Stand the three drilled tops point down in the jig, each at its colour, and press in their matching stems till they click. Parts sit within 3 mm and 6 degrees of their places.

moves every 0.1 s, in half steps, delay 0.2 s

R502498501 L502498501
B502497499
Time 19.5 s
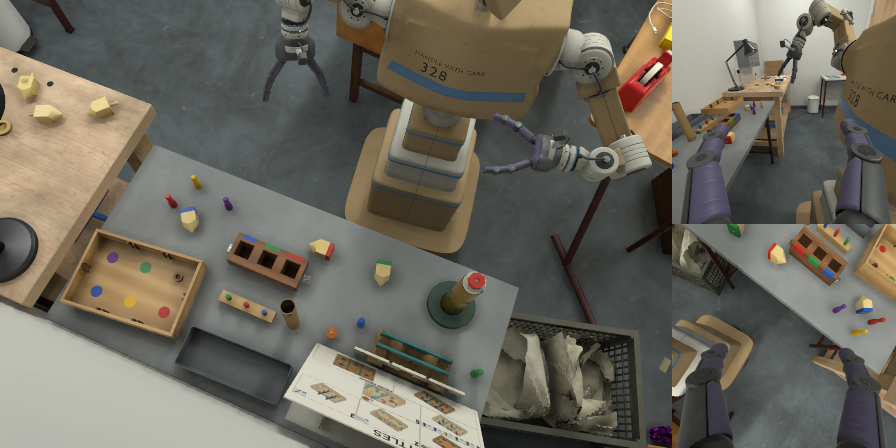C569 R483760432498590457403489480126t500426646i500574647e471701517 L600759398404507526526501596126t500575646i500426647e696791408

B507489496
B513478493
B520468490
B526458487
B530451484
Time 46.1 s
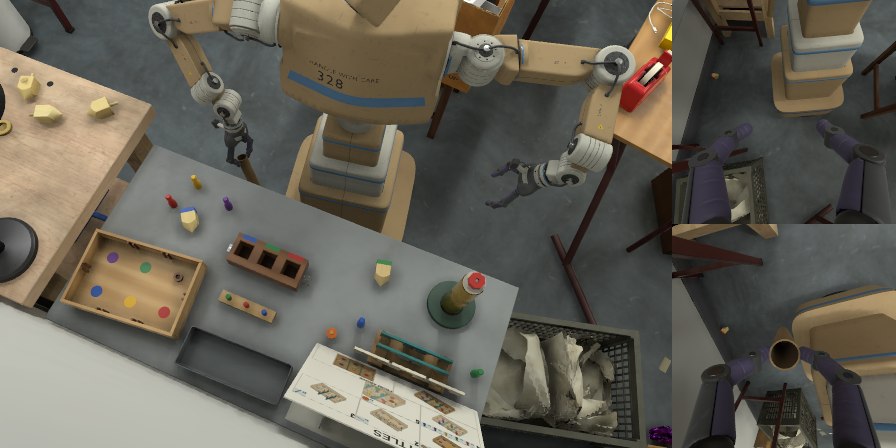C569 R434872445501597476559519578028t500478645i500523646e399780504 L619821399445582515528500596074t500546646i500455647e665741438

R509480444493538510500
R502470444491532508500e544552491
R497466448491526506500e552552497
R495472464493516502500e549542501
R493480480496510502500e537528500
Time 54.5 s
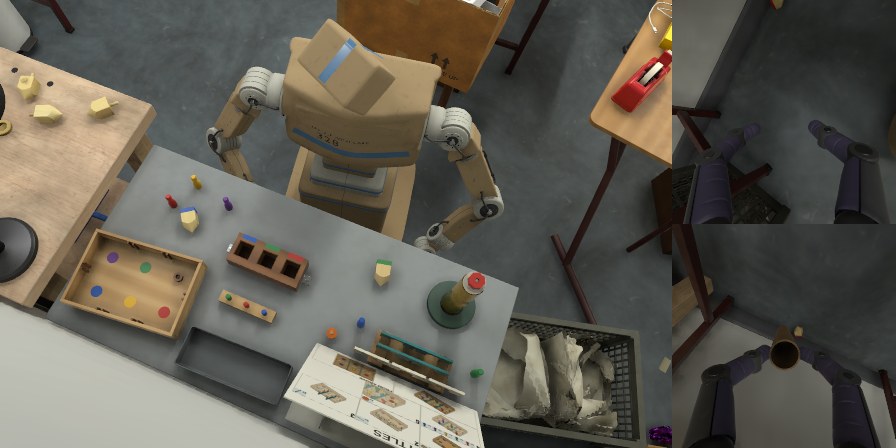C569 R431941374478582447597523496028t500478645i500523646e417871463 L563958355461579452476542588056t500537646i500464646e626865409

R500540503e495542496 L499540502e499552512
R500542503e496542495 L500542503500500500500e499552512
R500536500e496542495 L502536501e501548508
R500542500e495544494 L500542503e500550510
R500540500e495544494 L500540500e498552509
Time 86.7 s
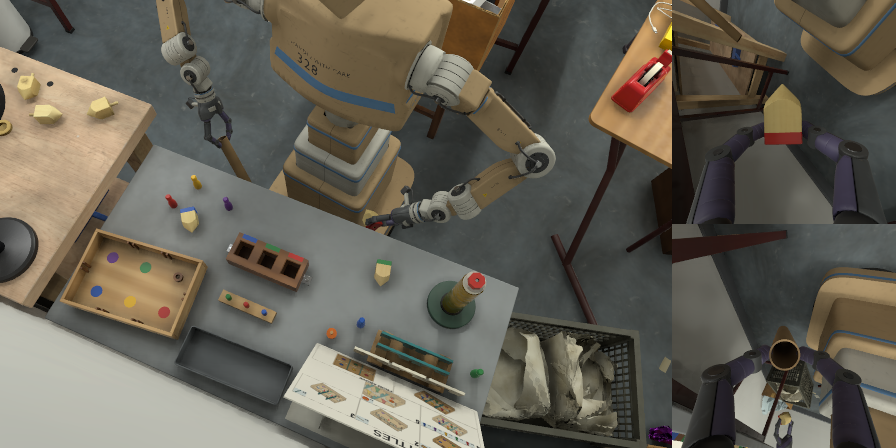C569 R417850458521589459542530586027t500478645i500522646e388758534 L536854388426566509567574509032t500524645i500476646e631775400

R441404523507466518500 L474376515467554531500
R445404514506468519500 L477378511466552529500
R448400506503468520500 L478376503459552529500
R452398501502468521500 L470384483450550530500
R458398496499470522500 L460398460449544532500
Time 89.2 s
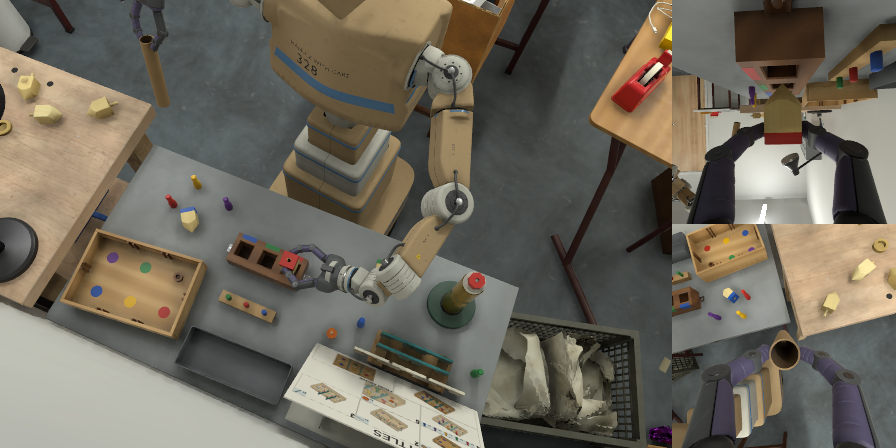C569 R395747459477588458422510562027t500478645i500522646e417695543 L481799337414538535462500407032t500524645i500476646e570760360

hold
hold
L504498505
R502498504 L505498506
hold
hold
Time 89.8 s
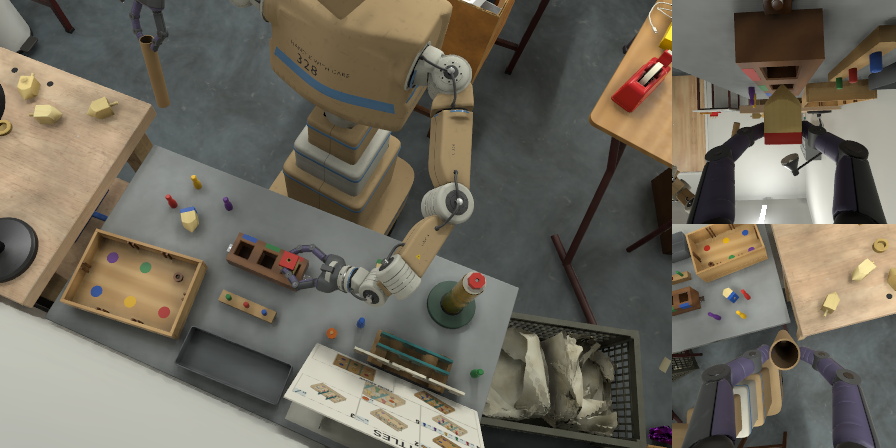C569 R395747459477588458422510562027t500478645i500522646e417695543 L481799337414538535462500407032t500524645i500476646e571761360

Lt500478492
hold
hold
hold
hold
hold
hold
Lt500479492i500532486
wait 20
L498520503499502494500
L495542504499502492500
R502498501 L496544502
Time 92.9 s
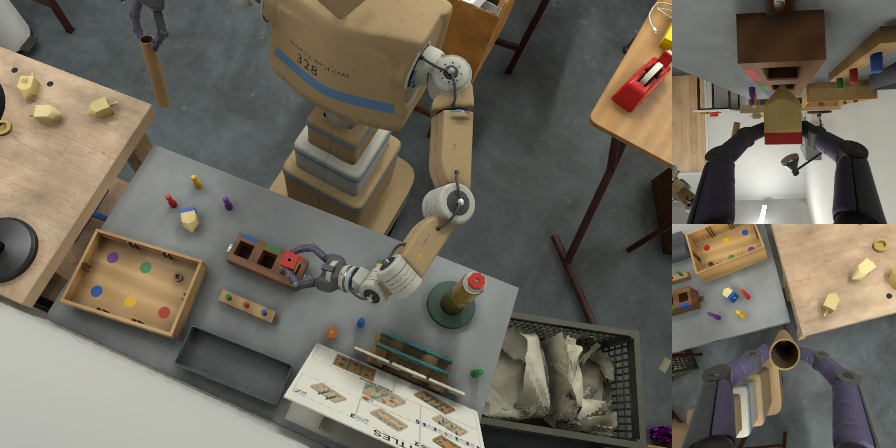C569 R395748459478588458422510562027t500478645i500522646e417695544 L482799337414538535462500407032t500524645i500476646e570760360

L499538502500500497500
L502530501
L502522501
L503514502
L502508504
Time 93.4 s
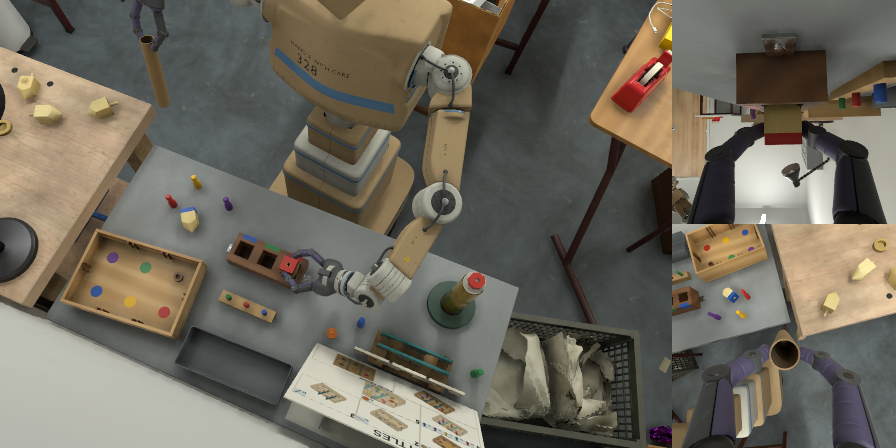C569 R395748459477588458422510562027t500478645i500522646e417695544 L481810337416541536461501408032t500524645i500476646e564762361

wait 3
Lt500489497i500517495
Lt500499500i500501500
Lt500502500i500498500
Lt500504500i500496500
Lt500507500i500494500
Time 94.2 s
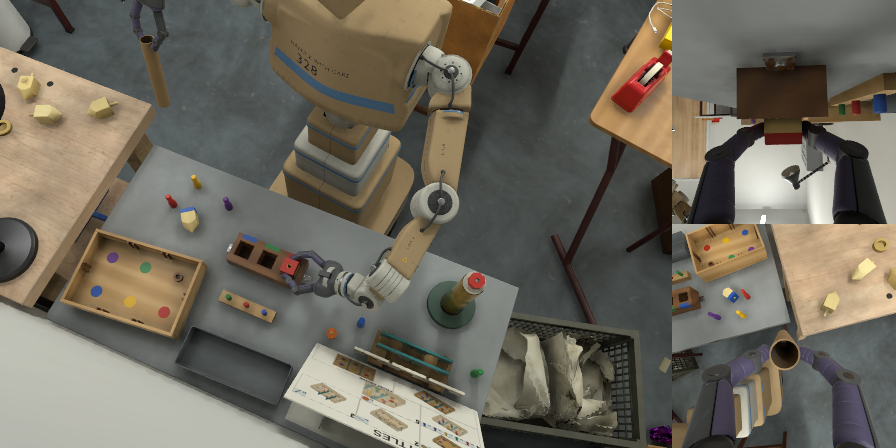C569 R395748459478588458422510562027t500478645i500522646e417695544 L481812337416541536461501408034t500525646i500474646e564762361

Lt500507500i500494500
Lt500504500i500496500
hold
L510488500
L521472495
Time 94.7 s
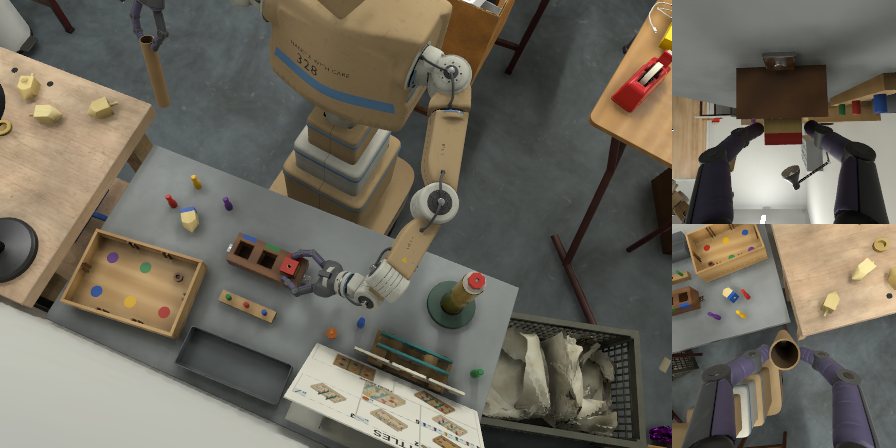C569 R395748459478588458422510562027t500478645i500522646e417695544 L481812337416541536461501408048t500533646i500468646e564762361

L534452501
L549434514
L557426534
L557428550
L551436555
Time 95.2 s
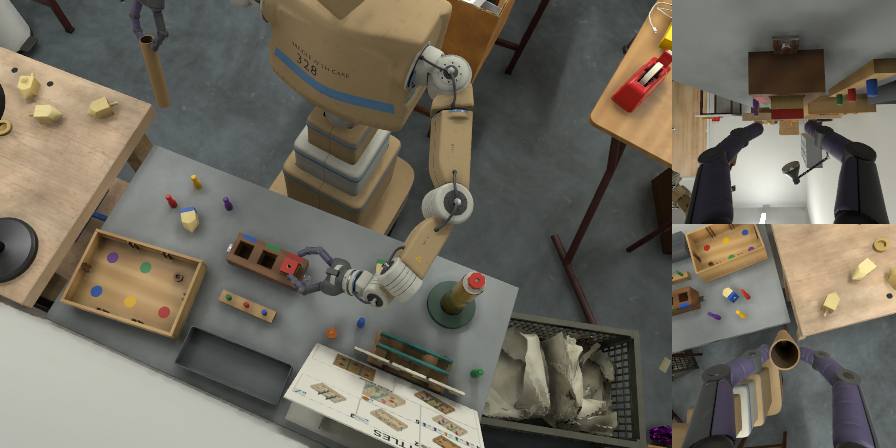C569 R395748459478588458422510562027t500478645i500522646e417695544 L488802338416542535462501408048t500532646i500468646e579762361

L542450551
L527466537
L512484521
hold
L500496503
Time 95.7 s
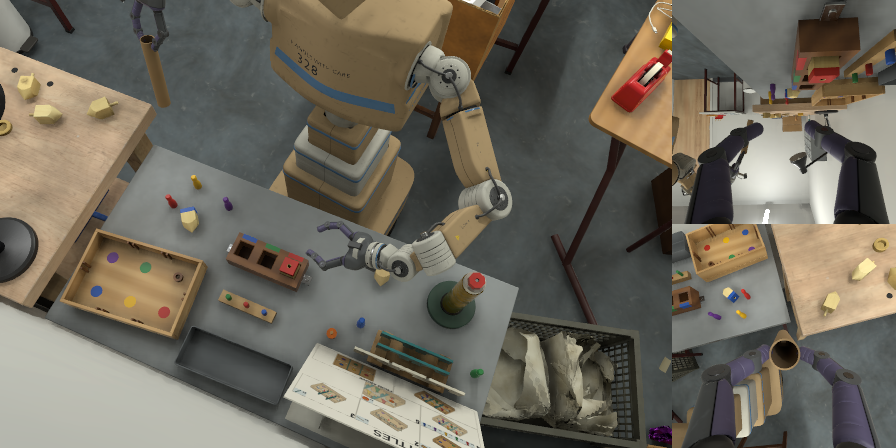C569 R395748459478588458422510562027t500478645i500522646e417695543 L498790349416542535462501408048t500532646i500468646e594765364

hold
B502496504
B507485516
B514472530
B519463540
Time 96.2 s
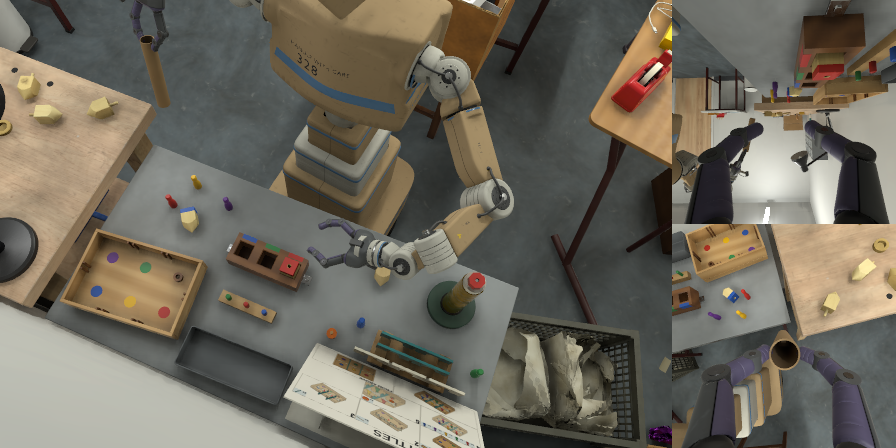C569 R395747458478588458422509562027t500478645i500522646e413695542 L498789349416541535462501407048t500532646i500468646e593765366

B519463540
B514473529
B507487514
hold
hold
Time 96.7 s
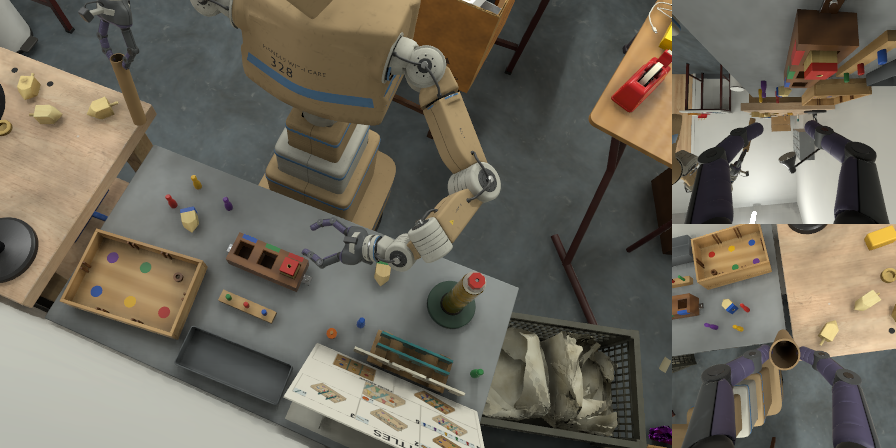C569 R378748444483588456415510552027t500478645i500522646e390695531 L494789348413542525473501404048t500532646i500468646e589765376

hold
hold
hold
hold
hold
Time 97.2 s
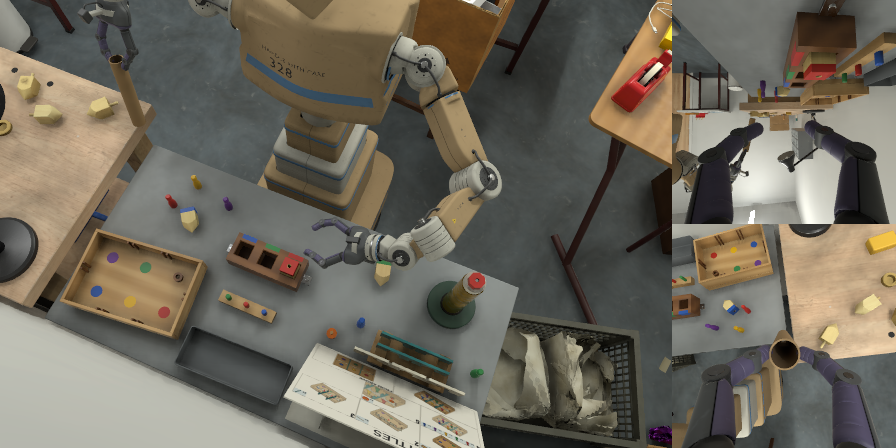C569 R379748444483588456415510552027t500478645i500522646e390695531 L495789348412541525473501404048t500532646i500468646e588765375

L509498504481502496500t500502500i500498500
L519498504460504490500
L535498506440510483500
L550500507428514476500
L560504507424518471500
